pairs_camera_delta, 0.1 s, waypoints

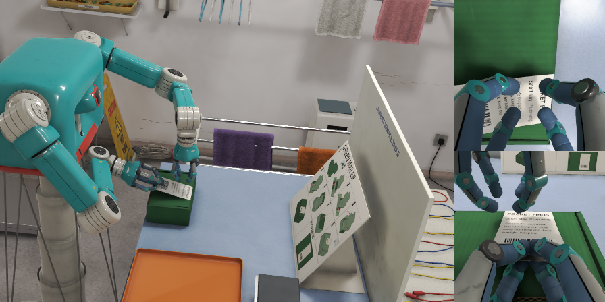R -216 104 1801, 92 36 13, -31 90 -30, 1, tips 0 -7 122, 6 0 124, 0 7 123, -7 0 123. L -138 82 1816, -8 86 50, 74 -28 61, 30, tips 0 22 123, 22 0 123, 0 -21 123, -21 0 123. Base. Camera 1087, 9 -87 -49

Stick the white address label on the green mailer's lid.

R: position x=-3 y=+4 z=+3 rotation rx=+0.0 ry=-0.1 rz=+0.0 grip=-1 thumb thumb_x=+0 thumb_y=+8 thumb_z=-5 index index_x=-20 index_y=+1 index_z=-14 middle middle_x=-3 middle_y=-11 middle_z=-7 ring ring_x=+12 ring_y=+1 ring_z=-7 | L: position x=-5 y=+19 z=-7 rotation rx=-0.5 ry=-0.6 rz=+0.3 grip=+1 thumb thumb_x=+0 thumb_y=+0 thumb_z=-1 index index_x=+0 index_y=+0 index_z=+0 middle middle_x=+0 middle_y=-1 middle_z=+0 ring ring_x=+0 ring_y=+0 ring_z=+0 | base forward=+0 left=+0 turn_left=+0.0
